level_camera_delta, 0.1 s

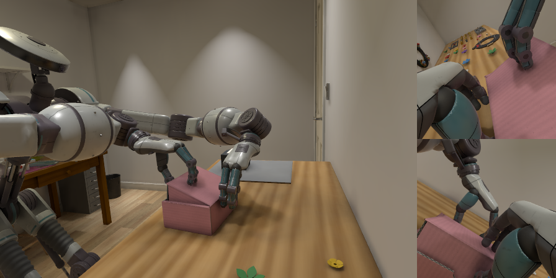R -91 237 738, 36 92 -17, 83 -40 -39, 46, tips 22 25 153, 30 91 155, 6 92 155. L 47 288 711, -18 98 -12, 32 18 93, 63, tips 21 -16 153, 29 -100 155, 6 -100 155. Base. Camera 351, -1 16 99, 100 6 0

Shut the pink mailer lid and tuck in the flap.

R490504503502500504510t499495499i500508499m501504498 L505494499500500500501t500500500i500500500m500500500 B500500500
